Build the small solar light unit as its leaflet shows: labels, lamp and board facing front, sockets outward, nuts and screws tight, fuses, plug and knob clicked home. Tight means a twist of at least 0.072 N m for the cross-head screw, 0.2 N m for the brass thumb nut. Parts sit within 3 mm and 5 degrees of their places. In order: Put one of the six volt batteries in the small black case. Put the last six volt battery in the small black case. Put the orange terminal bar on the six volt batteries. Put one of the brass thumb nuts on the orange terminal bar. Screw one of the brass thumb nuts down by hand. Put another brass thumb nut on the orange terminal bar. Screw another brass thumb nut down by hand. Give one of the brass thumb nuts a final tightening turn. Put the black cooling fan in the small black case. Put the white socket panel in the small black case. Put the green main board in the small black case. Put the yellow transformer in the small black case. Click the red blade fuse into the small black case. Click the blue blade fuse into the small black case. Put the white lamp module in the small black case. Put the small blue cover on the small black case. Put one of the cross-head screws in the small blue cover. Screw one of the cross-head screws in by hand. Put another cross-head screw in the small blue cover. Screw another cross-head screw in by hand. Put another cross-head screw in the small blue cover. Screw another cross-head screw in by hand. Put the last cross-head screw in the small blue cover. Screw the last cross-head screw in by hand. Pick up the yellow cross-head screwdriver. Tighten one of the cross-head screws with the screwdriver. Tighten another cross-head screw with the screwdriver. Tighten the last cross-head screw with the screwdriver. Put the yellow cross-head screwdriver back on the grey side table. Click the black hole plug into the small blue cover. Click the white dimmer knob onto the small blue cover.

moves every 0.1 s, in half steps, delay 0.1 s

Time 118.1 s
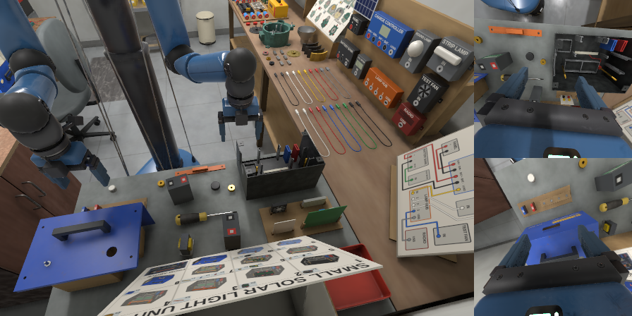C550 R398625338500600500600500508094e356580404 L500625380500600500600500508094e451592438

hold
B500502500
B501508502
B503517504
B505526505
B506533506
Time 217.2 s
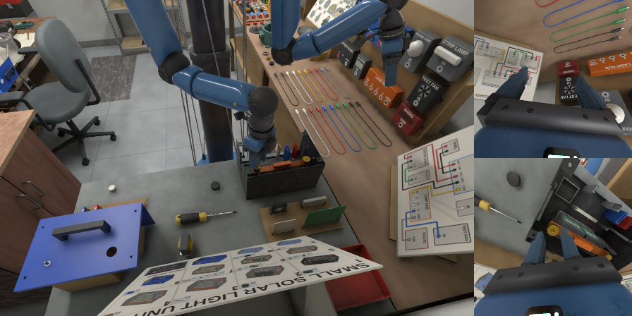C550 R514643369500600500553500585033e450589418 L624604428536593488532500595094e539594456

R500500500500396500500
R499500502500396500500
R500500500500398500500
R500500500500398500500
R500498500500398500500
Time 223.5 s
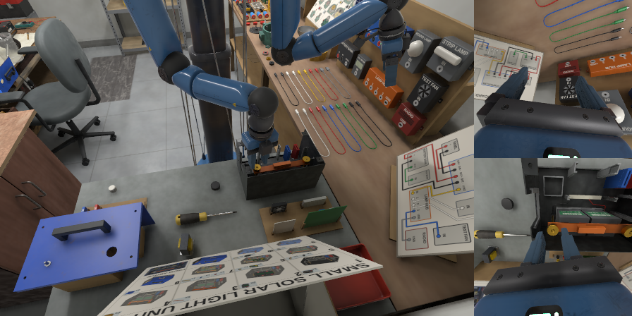C550 R513644369500600500587500550033e450589418 L624604428536593488532500595094e539594456

R500500500500396500500
R500498500500398500500
R500498500500398500500
R500500500500398500500
R500500500499398502500
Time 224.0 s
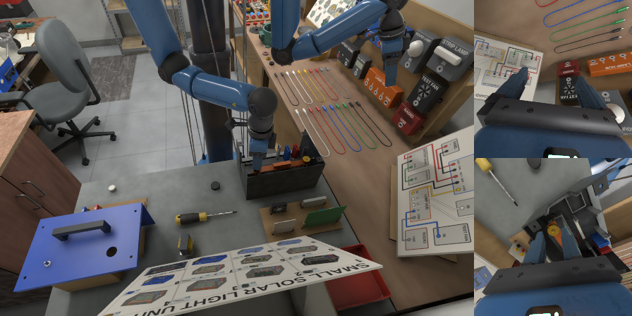C550 R514644369500600500506500600033e450589418 L624604428536593488532500595094e539594456

R500500500499396502500
R500500500500396500500
R500504500500396500500
R500528500500392500500
R499550502500396500500
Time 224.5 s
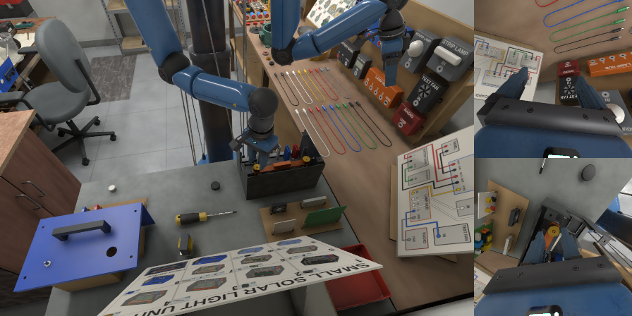C550 R514644369500600500419500559033e450589418 L624604428536593488532500595094e539594456

R499538502500436500500
R500512500500478500500
hold
hold
hold
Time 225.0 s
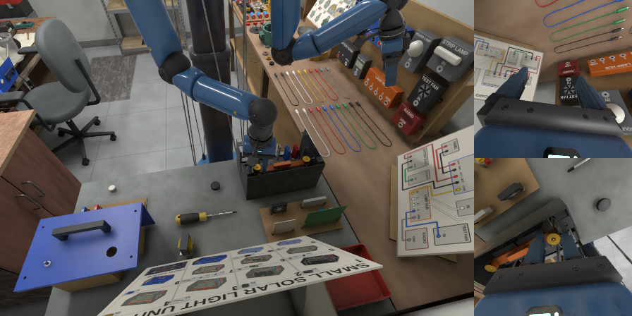C550 R514651369500600500401500512033e451588418 L624604428536593488532500595094e539594456

R500500500500500500467
hold
hold
hold
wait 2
R502498501498524499500
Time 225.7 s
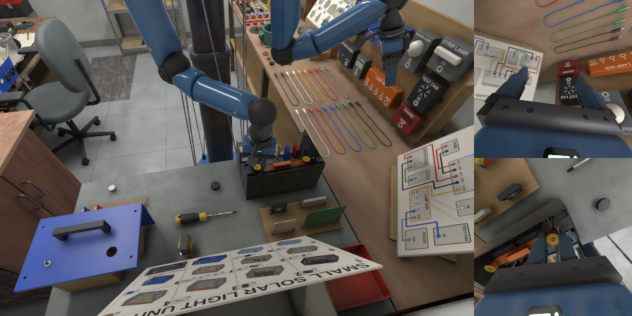C550 R513651369499600500401499512025e451588418 L624604428536593488532500595094e539594456

R502500501498568499500
R502500501500596500500
R502500501501604498500
R503500500498606499500
R503500500500606500500
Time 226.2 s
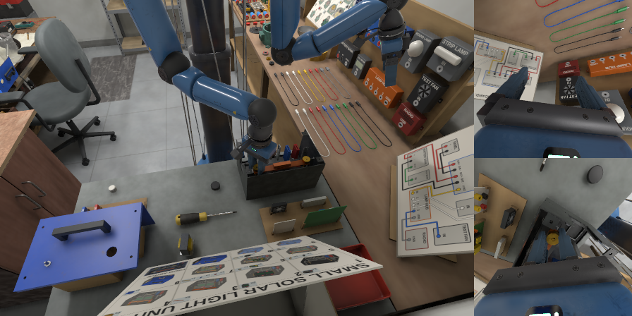C550 R513651369499600500421500561025e450589418 L624604428536593488532500595094e539594456

R503500500500606500500
R503500500498606499500
R503500500498606499500
R504500498498606499500
R504500498498606499500
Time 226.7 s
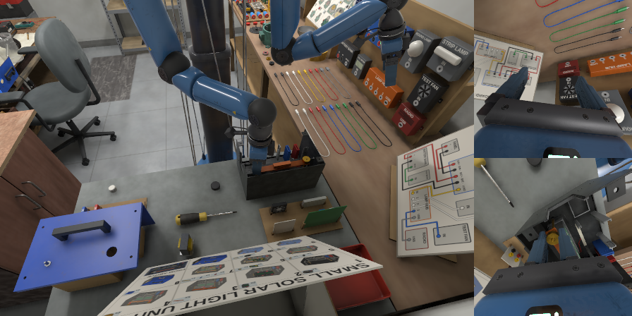C550 R513652369499600500521500598025e450589418 L624604428536593488532500595094e539594456

R501500498498604499500
R501500498498604499500
R501500498498606499500
R501500498500606500500
R501498498500606500500
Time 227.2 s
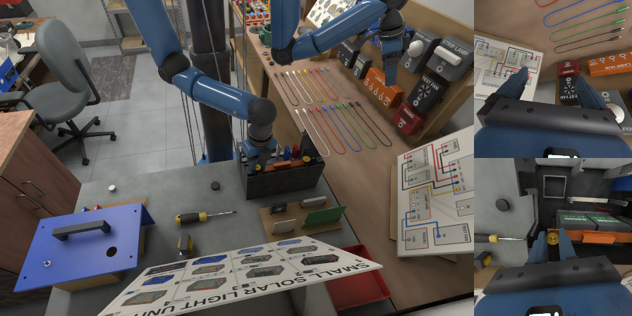C550 R513652369500600500594500533025e450589418 L624604428536593488532500595094e539594456

R501498498498606499500
R501498498498606499500
R501498498498604499500
R501498498500604500500
R501498498500606500500
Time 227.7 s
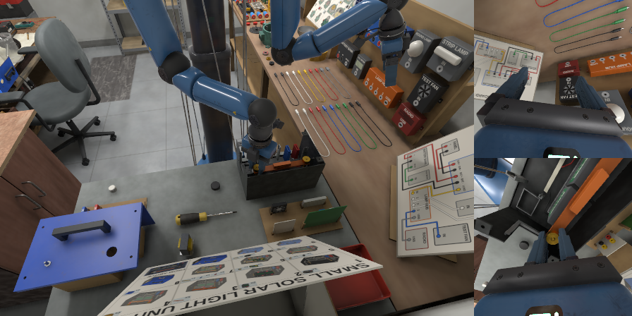C550 R513652369500600500578500437025e450589418 L624604428536593488532500595094e540594456

R501498498500606500500
R501498498500582500500
R501498498500538500500
hold
hold
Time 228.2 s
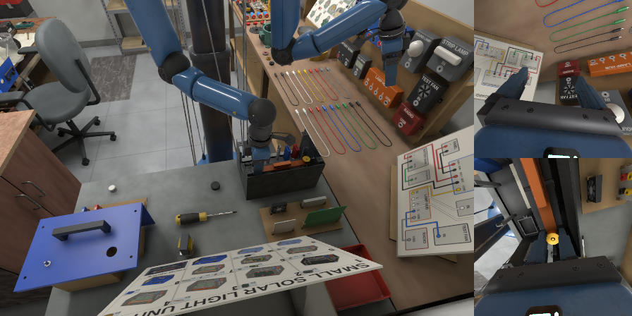C550 R513652369500600500511500401025e450589418 L624604428536593488532500595094e539594456

R501498498500500500510
R501498498500500500508
hold
hold
R500496500500490500500
R499472502500450500500
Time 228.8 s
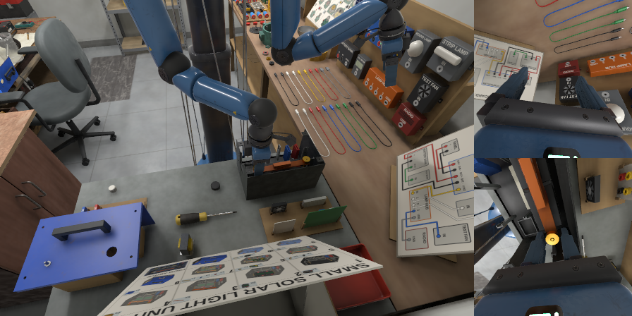C550 R514651369500600500512500401033e450588418 L624604428536593488532500595094e539594456

R499448502500406500500
R499462502500392500500
R499488502500394500500
R500500500500398500500
R500500500500398500500
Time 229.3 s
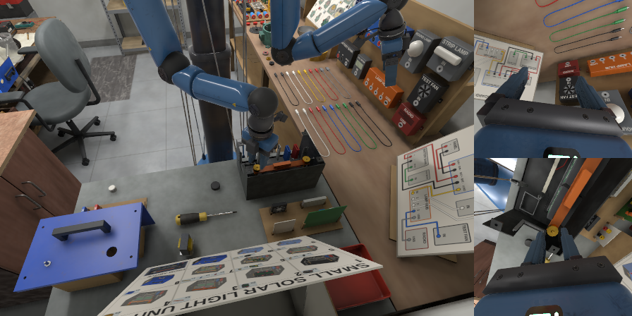C550 R514644369500600500584500446033e450589418 L624604428536593488532500595094e539594456

R498500499500398500500
R498500499499398502500
R500500500499396502500
R502498501500396500500
R500498500500398500500
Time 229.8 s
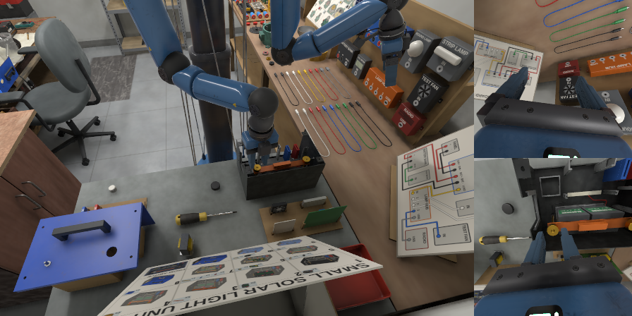C550 R514644369500600500591500541033e450589418 L624604428536593488532500595094e539594456

R500500500500398500500
R499500502500398500500
R500500500500396500500
R500500500500396500500
R500498500500398500500
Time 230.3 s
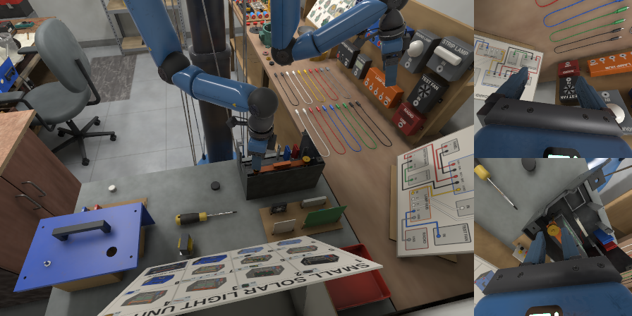C550 R514644369500600500515500599033e450589418 L624604428536593488532500595094e539594456

R500498500500398500500
R500500500500398500500
R500500500499398502500
R500504500499396502500
R499530502500390500500
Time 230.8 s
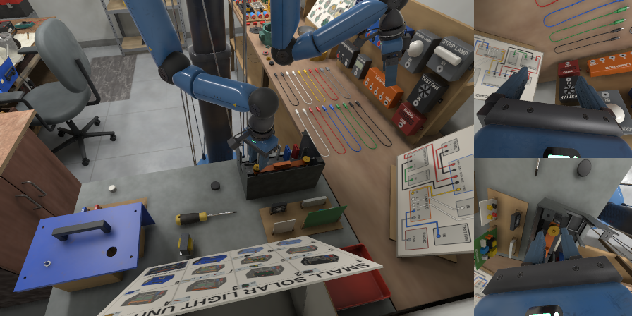C550 R514644369500600500426500567033e450588418 L624604428536593488532500595094e539594456

R499550502501394498500
R500538500500436500500
R500512500498478499500
R500500500
hold
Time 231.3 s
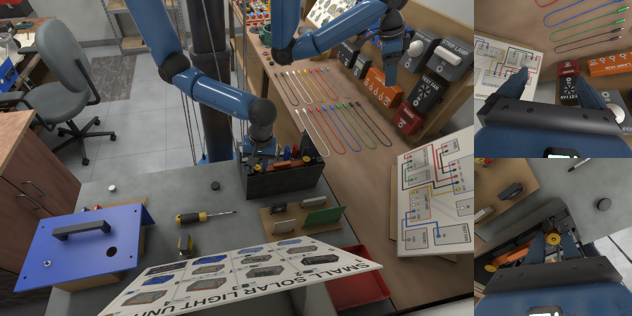C550 R514652369500600500401500511033e450589418 L624604428536593488532500595094e539594456

hold
R500500500500500500467
hold
hold
hold
hold
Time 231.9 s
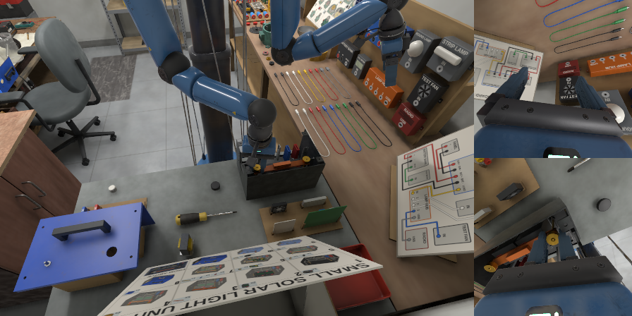C550 R513652369500600500401500512024e450589418 L624604428536593488532500595094e539594456

hold
R500498500500508500500
R500498500500546500500
R500498500500586500500
R502498501500602500500
R503498500500604500500
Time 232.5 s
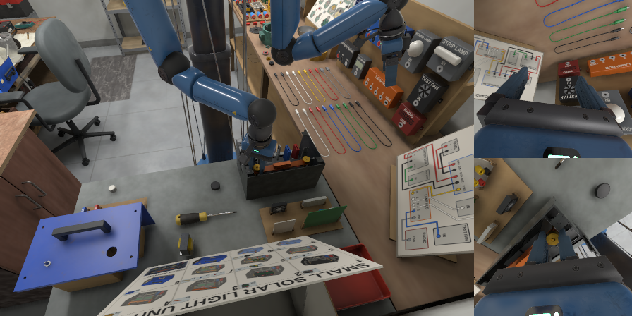C550 R513652369500600500411500545024e450589418 L624604428536593488532500595094e539594456

R503498500500606500500
R503498500500606500500
R503498500500604500500
R503498500500604500500
R503498500500606500500
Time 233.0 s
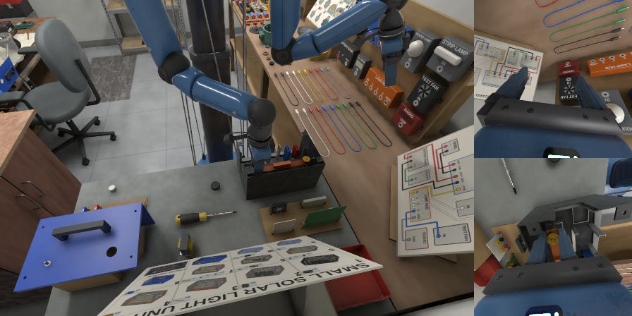C550 R513652369500600500491500600024e450589418 L624604428536593488532500595094e539594456

R503498497500606500500
R503498497500606500500
R501498498498606499500
R501498498498606499500
R501498498498606499500
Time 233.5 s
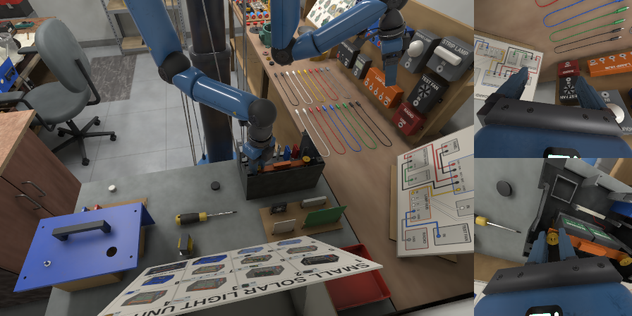C550 R513652369500600500580500560024e450589418 L624604428536593488532500595094e539594456

R501498498500604500500
R501498498500604500500
R501498498500606500500
R501498498499606502500
R501498498499606502500
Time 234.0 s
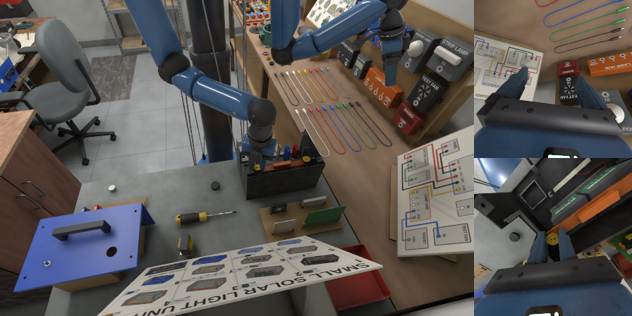C550 R513652369500600501593500463024e450589418 L624604428536593488532500595094e539594456

R501498498500606500500
R500498497500604500500
R500498497500598500510
R501498498500562500509
hold
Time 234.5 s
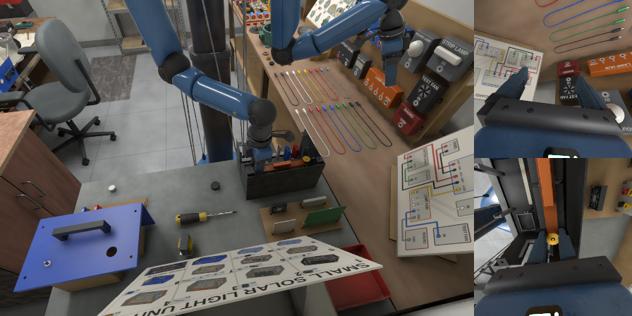C550 R513652369500600500520500402024e450589418 L624604428536593488532500595094e539594456

hold
R497500500500492500500
R499500502500450500500
R499500502500406500500
R500500500500390500500
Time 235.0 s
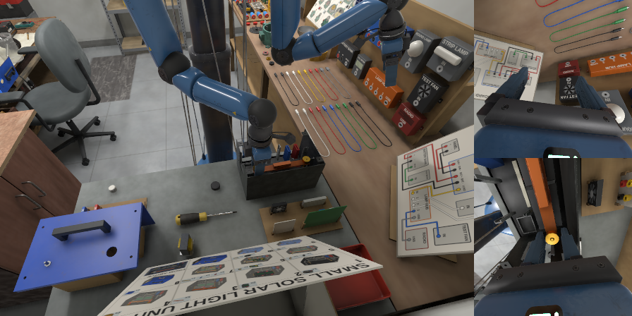C550 R514652369500600500527500404033e450589418 L624604428536593488532500595094e539594456

R500500500500386500500
R500500500500386500500
R500500500500394500467
R499500502500434500500
hold
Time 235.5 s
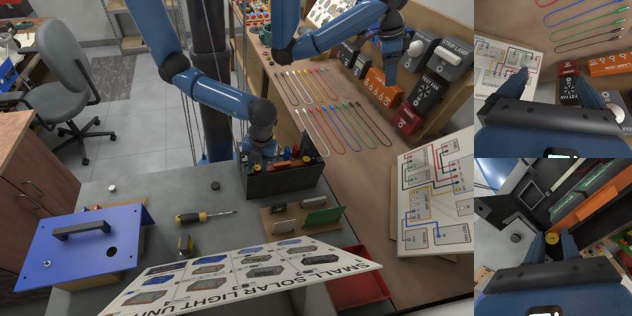C550 R514652369500600500597500477033e450588418 L624604428536593488532500595094e539594456

hold
hold
hold
R501498498500508500500
R501498498500548500500
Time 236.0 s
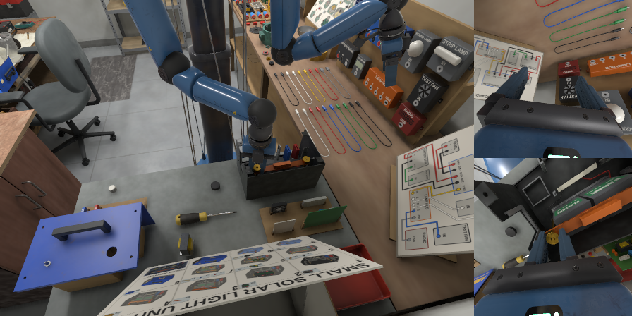C550 R513652369500600500599500486025e450589418 L624604428536593488532500595094e539594456

R501498498500592500500
R501498498500612500500
R501500498500614500500
R501498498500614500500
R501498498500608500500
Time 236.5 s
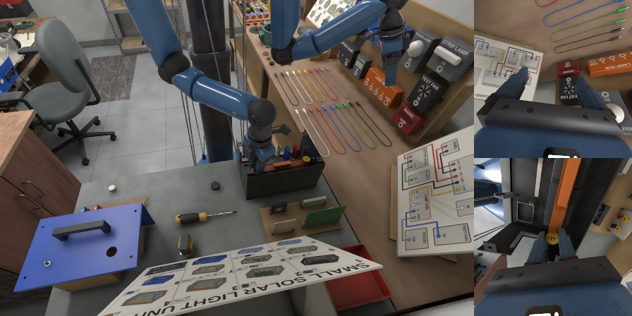C550 R513652369500600500559500419025e450589418 L624604428536593488532500595094e539594456

R501498498500566500500
R501498498500522500500
hold
hold
R501498498500498500510
R501498498500498500508
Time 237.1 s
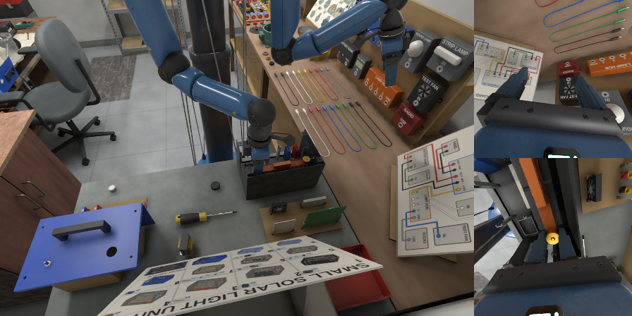C550 R513652369500600500511500401025e450589418 L624604428536593488532500595094e539594456

hold
hold
R500496500500492500500
R500470500500450500500
R499448502500406500500
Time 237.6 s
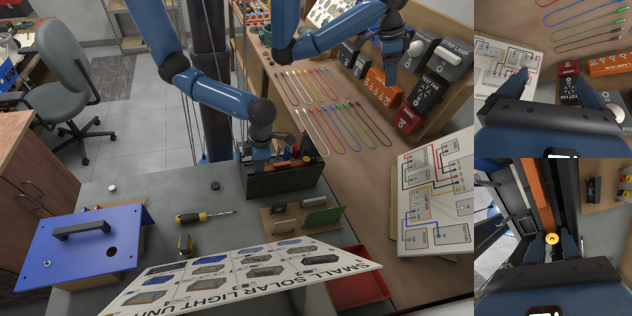C550 R514651369500600500519500402033e450589418 L624604428536593488532500595094e539594456

R499462502500394500500
R500488500500396500500
R500498500500396500500
R500500500500396500500
R500500500500398500500
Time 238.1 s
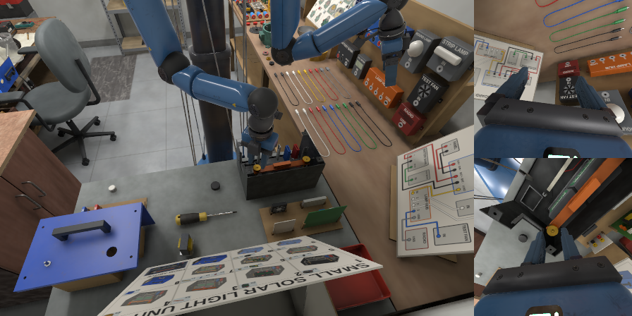C550 R514644369500600500589500454033e450589418 L624604428536593488532500595094e539594456

R500500500500398500500
R500500500500398500500
R500500500499398502500
R500500500499396502500
R500500500500396500500
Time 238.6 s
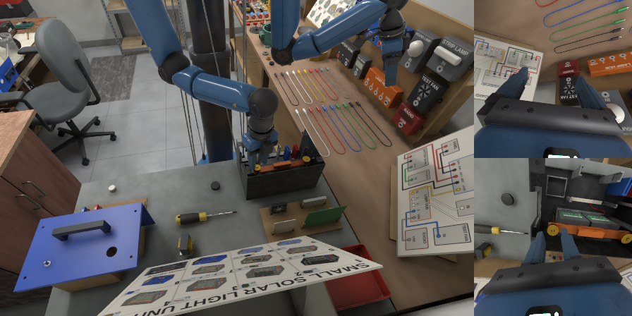C550 R514644369500600500587500549033e450589418 L624604428536593488532500595094e539594456

R500500500500398500500
R499500502500398500500
R499498502500398500500
R500498500500396500500
R500500500500396500500
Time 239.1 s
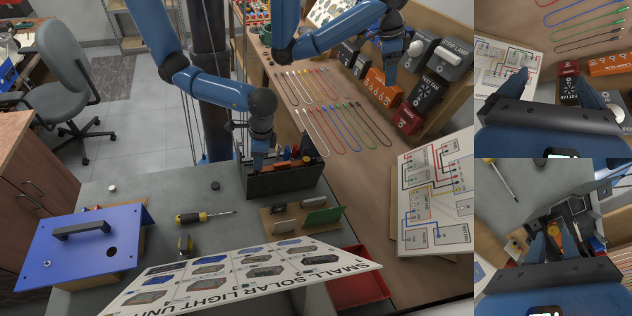C550 R514644369500600500506500600033e450589418 L624604428536593488532500595094e539594456

R500500500500398500500
R500500500500398500500
R500504500500396500500
R500528500500392500500
R500550500500396500500
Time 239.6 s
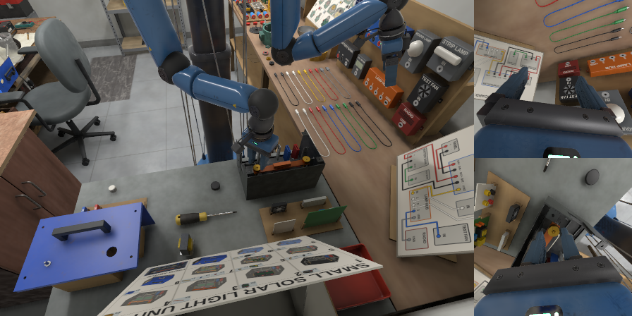C550 R514645369500600500413500550033e450589418 L624604428536593488532500595094e539594456

R499538502500434500500
R500512500498478499467
hold
hold
hold
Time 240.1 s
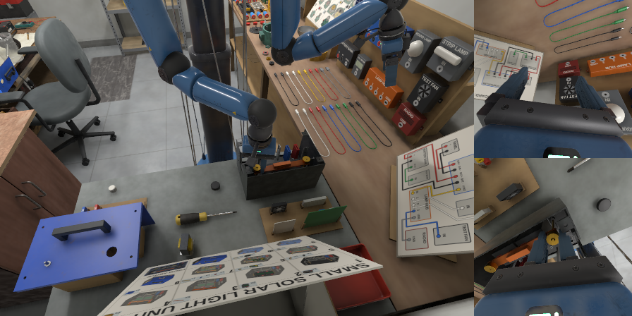C550 R513652369500600500401500512025e450589418 L624604428536593488532500595094e539594456

R502498501500508500500
R502498501500548500500
R502500501500590500500
R502500501500608500500
R502500501500612500500
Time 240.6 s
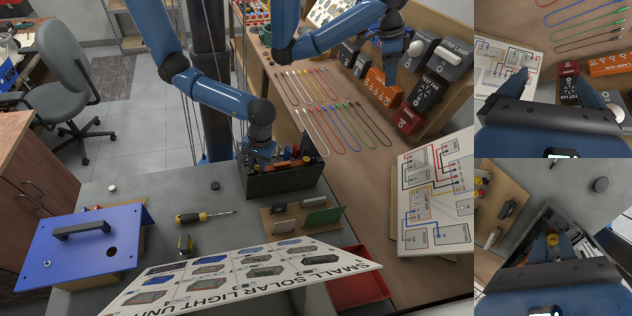C550 R513652369500600500417500555024e450589418 L624604428536593488532500595094e539594456

R503500500500612500500
R503500500500612500500
R503500500500612500500
R503500500500612500500
R504500498500612500500
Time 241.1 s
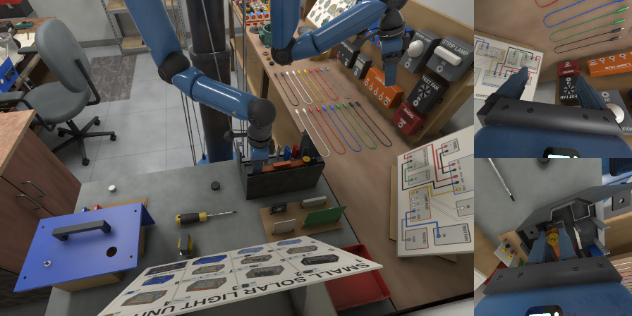C550 R513652369500600500508500600024e450589418 L624604428536593488532500595094e539594456

R504500498500612500500
R501500498498614499500
R500500500498614499500
R499500502500612500500
R499500502501614498500
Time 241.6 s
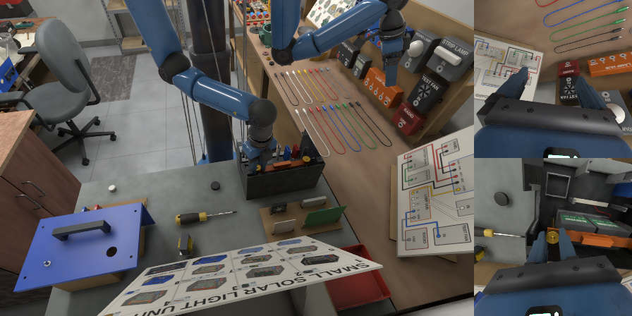C550 R514652369500600500586500551025e450589418 L624604428536593488532500595094e540594456

R500498503500612500500
R500498503501614498500
R504498501498616496500
R503500500498606496500
R504500498500566497500
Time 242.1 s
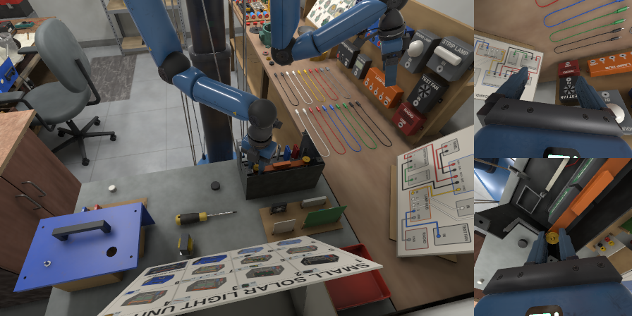C550 R513652369499600500586501449025e451588418 L624604428536593488532500595094e539594456

R504498498500524500500
hold
hold
R504498498498522499500
R504498498498540499500
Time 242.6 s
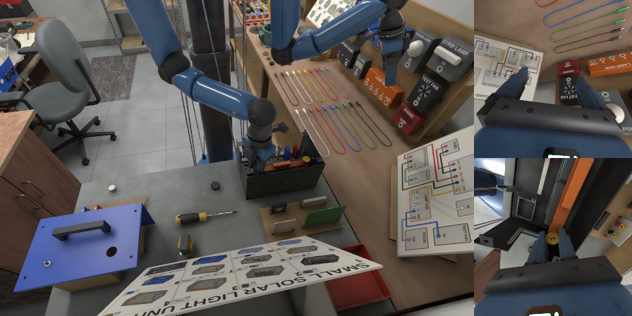C550 R513652369500600500566500425025e450589418 L624604428536593488532500595094e539594456

R503498497500528500500
hold
hold
R503498497498522499500
R503498497498540499500
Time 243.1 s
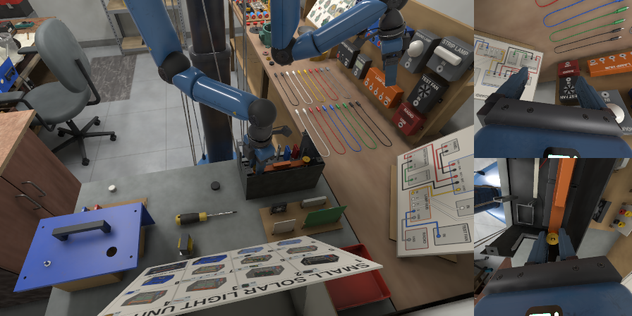C550 R513652369499600500553501415024e450589418 L624604428536593488532500595094e539594456

R503498497500530500500
hold
hold
R503500497498502499510
R503500497498502499508
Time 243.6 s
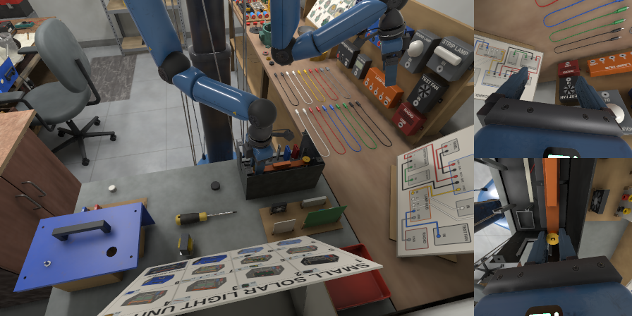C550 R513652369499600500536501407025e450589418 L624604428536593488532500595094e539594456

hold
hold
R500498500
R499488502
R499476502
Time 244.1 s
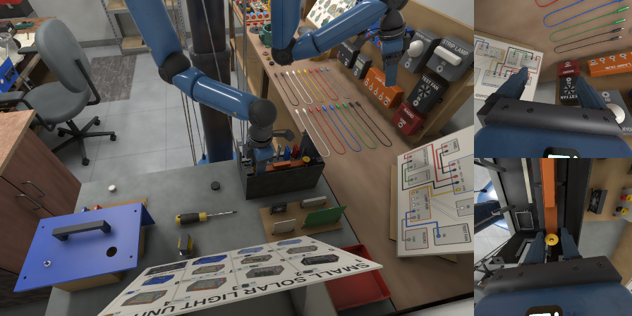C550 R514652369500600500535500406033e450589418 L624604428536593488532500595094e539594456

R500462500
R500452500
R500450500
R500452500
R500464500
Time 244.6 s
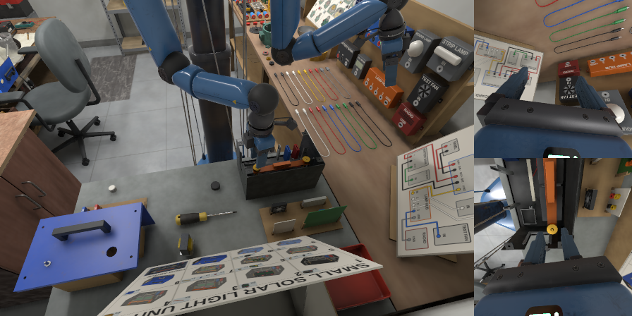C550 R514641369500600500535500406033e450589418 L624604428536593488532500595094e539594456

R500478500
hold
hold
hold
R500498500 B500500504
B500500515
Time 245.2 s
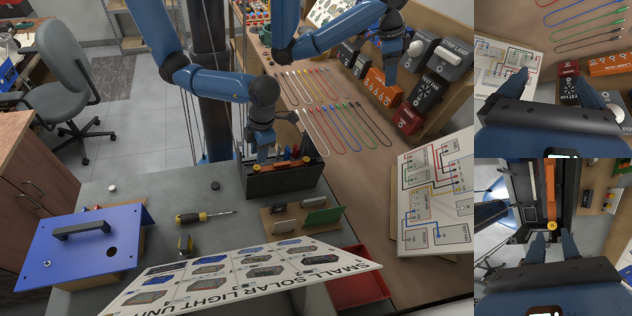C550 R514636369500600500535500406033e451588417 L624604428536593488532500595094e539594456

B500500530
B501500545
B501500556
B501500564
B501500567
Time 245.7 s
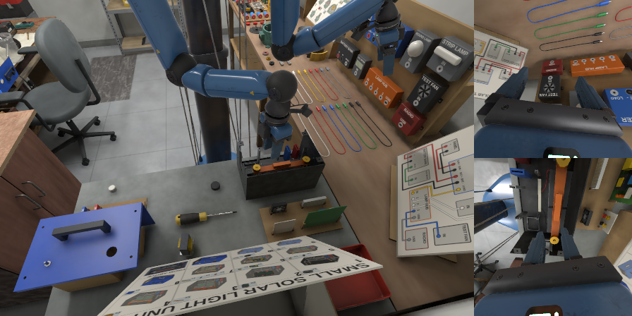C550 R526636375500600500547500412033e458588414 L628604448537593493519500598094e540594464

B501499566
R497500500 B501499560
B501500551
B500500539
B500500524
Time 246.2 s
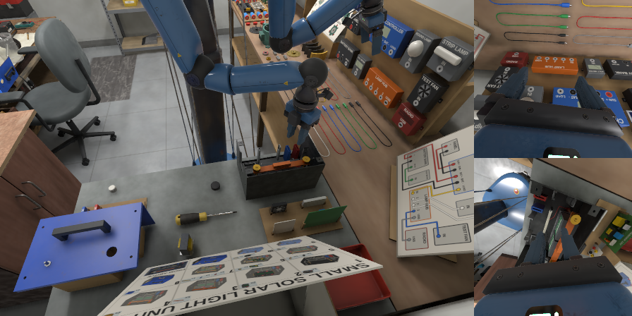C550 R547636389500600500566500425033e471588411 L628604485538593502495500600094e539594479

hold
hold
hold
hold
hold
